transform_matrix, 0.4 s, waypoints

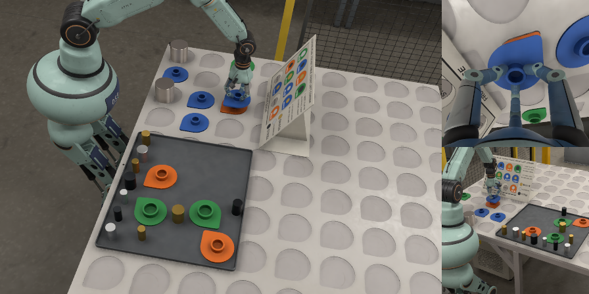R 534 131 61, 0 0 -100, -70 71 0, 31, tips 0 -23 146, 20 12 146, -21 12 146. Base. Camera 596 -1283 1292, -5 67 -74, 98 16 7
matrix: -0.714 -0.700 0.001 0.534 -0.700 0.714 -0.004 0.131 0.002 -0.003 -1.000 0.061; gripper: 0.031; thumb: 0.000 -0.023 0.146; index: 0.020 0.012 0.146; middle: -0.021 0.012 0.146
base: 0.000 0.000 0.000

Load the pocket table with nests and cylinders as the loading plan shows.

matrix: -0.714 -0.701 0.001 0.528 -0.701 0.714 0.002 0.236 -0.002 0.001 -1.000 0.056; gripper: 0.016; thumb: 0.000 -0.007 0.139; index: 0.001 0.000 0.136; middle: -0.001 0.000 0.136
base: -0.001 -0.001 0.000
